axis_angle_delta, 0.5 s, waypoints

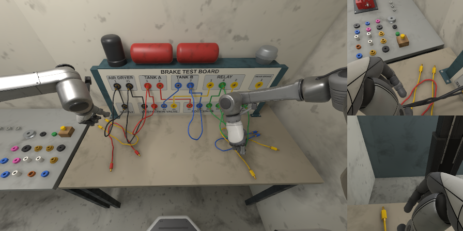R 450 -337 141, -6 -54 -84, -94 32 -14, 12, tips 16 31 123, 18 71 124, 7 47 80, -11 44 71. L 555 322 243, 43 -35 -83, 1 -92 39, 10, tips 17 -32 122, 18 -70 124, 6 -46 80, -11 -43 71. Base. Head -1 47. Camera 136 0 704, 68 -1 -73, -1 -100 0

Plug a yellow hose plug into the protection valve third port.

right position: -3.2 -4.4 -5.2; rotation: 0.03 0.13 -0.99 35.0; gripper: 1.2; thumb: 0.0 0.0 0.0; index: 0.1 0.0 0.0; middle: 0.0 0.0 0.0; ring: 0.0 0.0 -0.1
left position: 0.0 0.0 0.0; gripper: 1.0; thumb: 0.0 0.0 0.0; index: 0.0 0.0 0.0; middle: 0.0 0.0 0.0; ring: 0.0 0.0 0.0
base: 0.0 0.0 0.0
